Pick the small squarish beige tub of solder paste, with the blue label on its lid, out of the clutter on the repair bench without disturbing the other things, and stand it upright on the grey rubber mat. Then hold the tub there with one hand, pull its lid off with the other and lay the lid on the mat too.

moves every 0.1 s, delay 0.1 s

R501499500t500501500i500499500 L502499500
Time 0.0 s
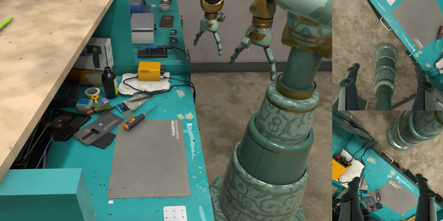C539 R532602455500600500573500431083t500451596i500549597e525542516 L545578382500600500427500569083t500550596i500451597e602545356

R495494498499504502500t500504501i500494502
R484485494498511505500t500510503i500485504
R473476489498517508500t500503501i500496501
R465470485497521510500t500512502i500481502
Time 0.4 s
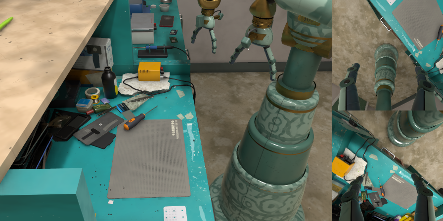C539 R523594452491600498559504419071t500457598i500540600e523540515 L545578382500600500427500569083t500550596i500451597e602545356

R461468484496524511500t500498498i500504497
R460467484496525512500t500504500i500493500
R461466483496524512500t500515499i500479497
R461467483497524511500t500504500i500496500e488517473
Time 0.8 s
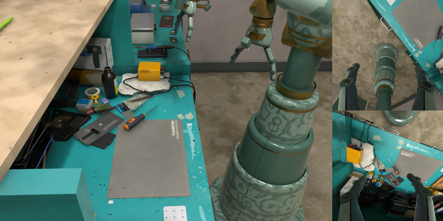C539 R504580444474596499524505403044t500469599i500524599e520546509 L545578382501600500427500569083t500550596i500451597e602545356

R461467483497525511500t500512498i500485497e483505471
R461467483496525512500t500493498i500511498e481496469
R465469485496522511500i500513498e484495472
R470474487497518509500e486491475
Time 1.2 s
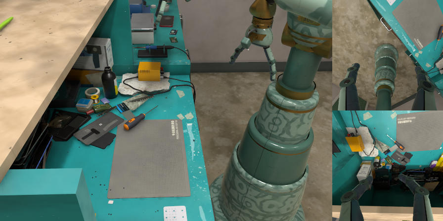C539 R489568438461592505492502400052t500466597i500529598e513546497 L545578382501600500427500569083t500550596i500451597e602545356

R481482492498512506500e491493483
R493491497e496498492
hold
hold
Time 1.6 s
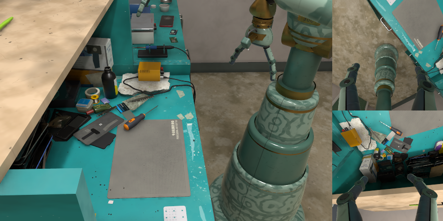C539 R484564436457590508482500402063t500463597i500537597e511544493 L545578382501600500427500569083t500550596i500451597e602545356

hold
hold
hold
R503499500
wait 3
R502500500 L501501500
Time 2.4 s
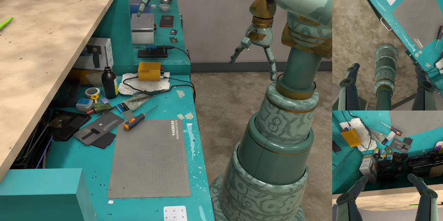C539 R484564436457590508482500402063t500463597i500537597e511544493 L545578382501600500427500569083t500550596i500451597e602545356

R502503500e500506498 L501504500e499503500
R502508500e500511498 L502508500e499507499
R502513500e499516498 L502513500e499511498
R502517500e499519498 L501517500e499515498
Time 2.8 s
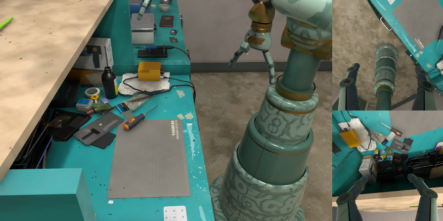C539 R484568436457590508482500402063t500463597i500537597e511548492 L545582382501600500427500569083t500550596i500451597e602548356

R501520501e499522499 L501520500e499518499
R501524501e500523499 L502524501e499521499
R502524500e500523499 L502525501e499522499
R502521500e499522498 L502521500e499520499
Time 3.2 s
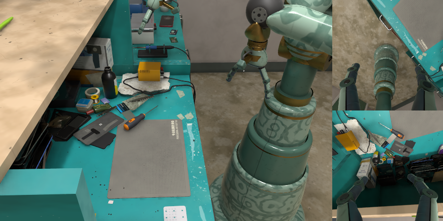C539 R484578436457590508482500402063t500463597i500537597e511557493 L545592382501600500427500569083t500550596i500451597e602557355

R502519500e499521498 L501519500e499519498
R501519500e499522498 L501519500e498520499
R501520500e499522498 L502520500e499520499
R502519501e499521498 L502519500e499519498
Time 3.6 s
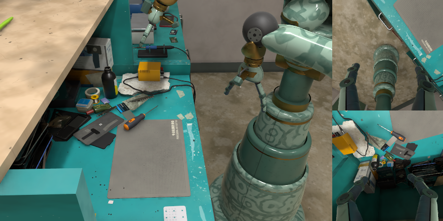C539 R484587436457590508482500402063t500463597i500537597e511566493 L545601382501600500427500569083t500550596i500451597e601566355

R502519501e499521498 L501520500e498520498
R502521500e499522498 L501521500e498521499
R501518500e498520498 L502518500e498520498
R501518500e498521498 L502519500e498520498
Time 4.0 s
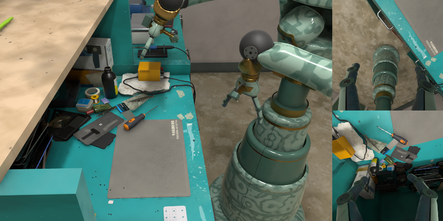C539 R484596436457590508482500402063t500463597i500537597e510575493 L545610382500600500427500569083t500550596i500451597e601575354

R502520500e499523498 L502521500e498522498
R502522500e499523498 L501522500e498522499
R501520501e499521498 L501520500e498521498
R501519501e498521498 L501519500e498521498
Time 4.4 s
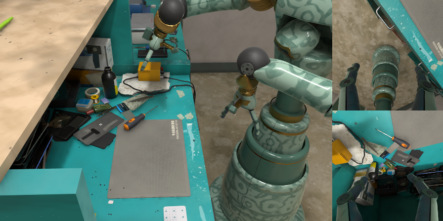C539 R484607436457590508482500402063t500463597i500537597e510584493 L545621382500600500427500569083t500550596i500451597e600584353

R502520500e498522498 L502520500e498522498
R502520500e498522498 L502520500e498522498
R501521500e498522498 L502521500e498522498
R501521501e498523498 L501522501e498522498
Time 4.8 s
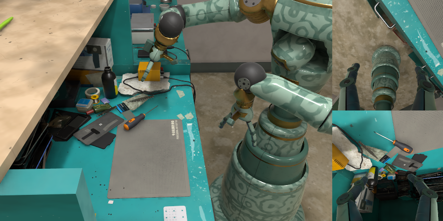C539 R484616436457590508482500402063t500463597i500537597e509594493 L545630382501600500427500569083t500550596i500451597e600594352

R502520501e498523498 L501521501e498522498
R502520500e498522498 L501520500e498522498
R501519500e498521498 L502519500e498521498
R501518500e498520498 L502518500e498520497
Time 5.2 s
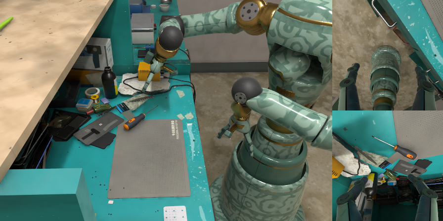C539 R484624436457590508482500402063t500463597i500537597e509603493 L545638382501600500427500569083t500550596i500451597e599603351

R502517501e498520498 L501517500e497520497
R502515501e497520498 L501515500e497519497
R501511500e498516497 L501511500e497514497
R501505500e498509498 L501506500e499508499
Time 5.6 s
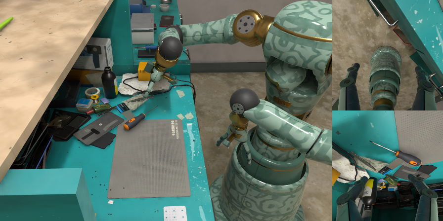C539 R484631436457590508482500402063t500463597i500537597e508611493 L545645382500600500427500569083t500550596i500451597e598611349

hold
hold
hold
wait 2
R489501502e499495502
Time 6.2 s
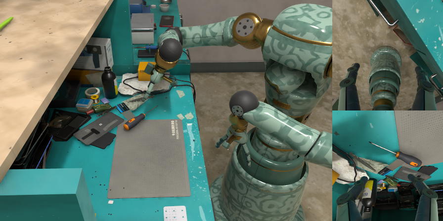C539 R484631436457590508482500402063t500463597i500537597e508611493 L545645382500600500427500569083t500550596i500451597e598611349

R473503504t500503500i500498500e498492502
R457505505t500501500i500499500e498496499
R447505506500500501500t500501500i500499500
R442506507t500506500i500491500
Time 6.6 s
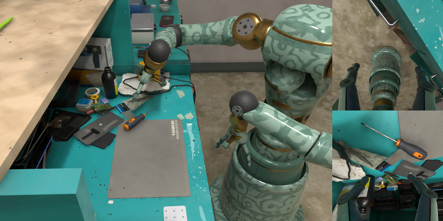C539 R470633438457590508482500402061t500464597i500536597e507609492 L545645382500600500427500569083t500550596i500451597e598611349

R441507508t500501500i500498500
R441506507t500507500i500488500
R443505507t500498500i500502500
R454504506
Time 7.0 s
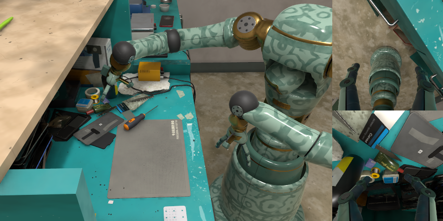C539 R440637441457590508482500402048t500469597i500528597e503611481 L545645382500600500427500569083t500550596i500451597e598611349

R468503504
R484501502
R496499500
R501499500i500501500
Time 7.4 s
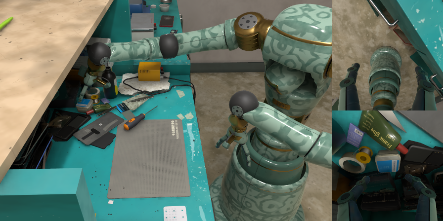C539 R431638442457590508482500402056t500466597i500533597e502609474 L545645382500600500427500569083t500550596i500451597e598611349

hold
R502500500
R501507500
R499515499
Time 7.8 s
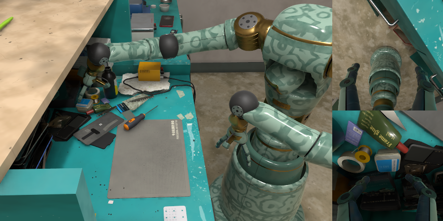C539 R431639442457590508482500402057t500466597i500533597e502610474 L545645382500600500427500569083t500550596i500451597e598611349

R498518500
R498518501t500505500i500496500
R499516501
R499512500i500496500
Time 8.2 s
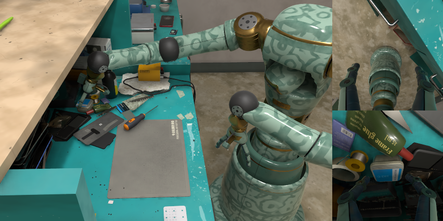C539 R429647442457590508482500402051t500469597i500531597e502613472 L545645382501600500427500569083t500550596i500451597e598611349

R500506501i500496500
Rt500501500i500495500
Rt500502500i500495500
Rt500497500i500495500
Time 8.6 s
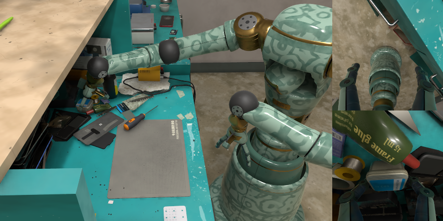C539 R429649443457590508482500402045t500471597i500527597e502613471 L545645382501600500427500569083t500550596i500451597e598611349

Rt500499500i500499500
Rt500511498i500484496
Rt500524494i500470488
R502497500t500530490i500462479
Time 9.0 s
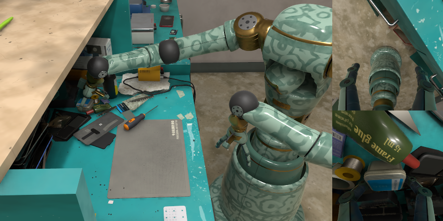C539 R429649443457590508482500402041t500472596i500524597e502613471 L545645382501600500427500569083t500550596i500451597e598611349

R502491500
R503484500t500529490i500461478
R505478499
R508474499
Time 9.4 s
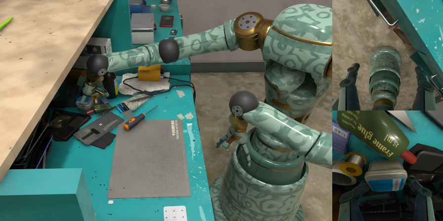C539 R429644442457590508482500402040t500473596i500524596e502611472 L545645382501600500427500569083t500550596i500451597e598611349

R512478499
R513485498
R509492499
hold
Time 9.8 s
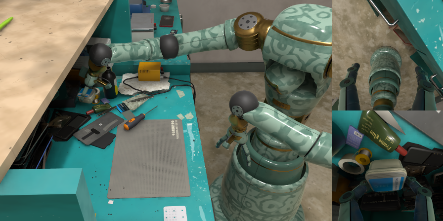C539 R433637442457590508482500402040t500473596i500524596e502610476 L545645382501600500427500569083t500550596i500451597e598611349

hold
hold
R511499493500489500500 L498499501500505503500t500499500i500501500
R520499487501478500500 L493498502500510507500i500502501
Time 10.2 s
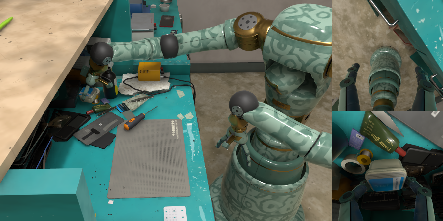C539 R435637440456590505488500401040t500473596i500524596e503611477 L544645382499600500429499571083t500549596i500451597e598611349

R525499485501473499500 L490497502500512509500t500492502i500512503
R526500483500471499500 L489497502500514509500t500497500i500503500
R526500483500470499500 L487498502500515510500t500491502i500513502
R525499483501470499500 L486498502500516511500t500501499i500498498
